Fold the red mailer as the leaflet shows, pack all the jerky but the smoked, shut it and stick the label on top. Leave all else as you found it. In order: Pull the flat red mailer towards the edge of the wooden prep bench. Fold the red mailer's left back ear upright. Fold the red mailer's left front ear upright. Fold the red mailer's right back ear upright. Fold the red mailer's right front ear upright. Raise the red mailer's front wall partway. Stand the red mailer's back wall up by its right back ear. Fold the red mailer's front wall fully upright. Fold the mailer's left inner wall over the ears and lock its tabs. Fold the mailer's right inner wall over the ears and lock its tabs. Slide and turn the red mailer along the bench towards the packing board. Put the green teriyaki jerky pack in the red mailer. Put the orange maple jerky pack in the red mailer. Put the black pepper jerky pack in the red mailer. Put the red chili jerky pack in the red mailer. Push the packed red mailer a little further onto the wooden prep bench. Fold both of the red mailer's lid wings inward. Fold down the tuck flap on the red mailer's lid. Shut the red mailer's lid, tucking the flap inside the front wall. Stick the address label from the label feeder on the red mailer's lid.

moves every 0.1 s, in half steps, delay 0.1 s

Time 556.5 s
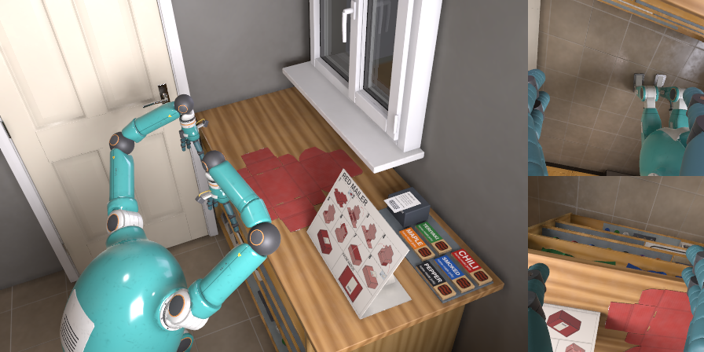C540 R442793552500600499441501581126t500425646i512574647m488574647e478758492 L408792641501600499559499419126t500575645i512426647m488426647e342769635

hold
R500496500 L500496500
R499488498e508506512 L499488498e499490498
R497478499e511506519 L499476498e499478498
R498468501e509494518 L500468500e498466496
R500458500e502482514 L500458500e497458495
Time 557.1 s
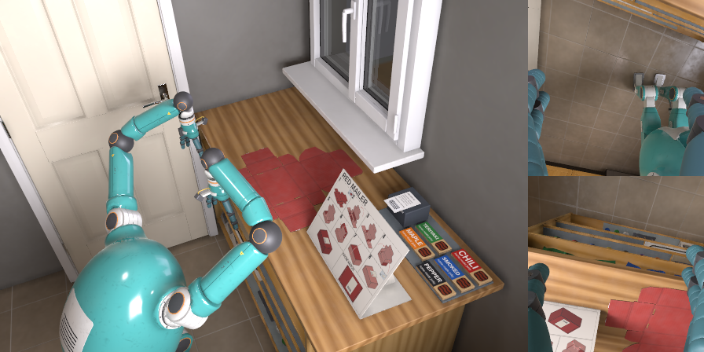C540 R442789552500600499441501581126t500425646i512574647m488574647e479759494 L408788641501600499559499419126t500575645i512426647m488426647e342766635

R499450498e500476513 L499450498502500499500e499454494
R499448498e497474512 L497444499e502454495
R500450500501500497500e496470511 L498448501e501454493
R500456500e494468507 L500454500e500456496
R500458500500500500500e495466503 L500458500e500458496
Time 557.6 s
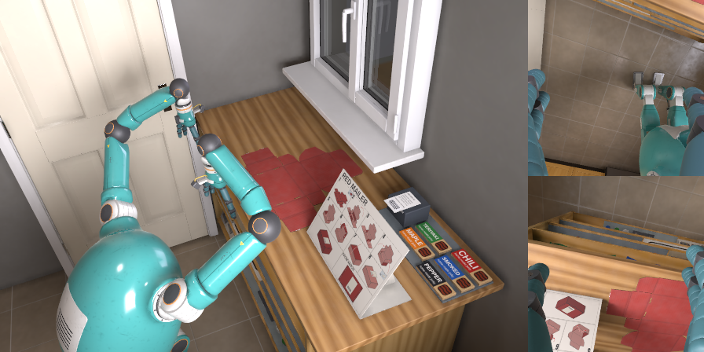C540 R441775551501600500441501581126t500425646i512574647m488574647e479752498 L408774641501600500559499419126t500575645i512426647m488426647e342754633

R500456500e494464501 L500456500e499458494
R498458501e494464501 L500458500e498460496
R497458499e494460496 L499456498501500497500e496460497
R499456498e493456494 L497456499e497458495
R499460498502500499500e492458493 L497458499e497458495
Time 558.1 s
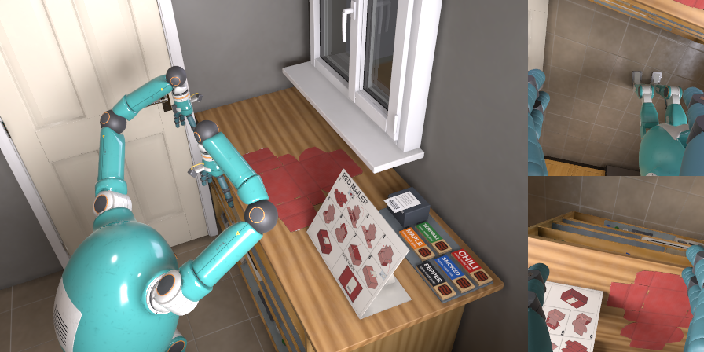C540 R441763551501600500441501581126t500425646i512574647m488574647e477742498 L408762641502600500559499419126t500575645i512426647m488426647e342742632

R499460498e490458494 L499458498e499458494
R500460500e491460495 L500460500e500460496
R500458500e488458494 L500458500e499458494
R498460501499500498500e488456493 L500458500e498458492
R497460499e485458492 L499458498e500456491
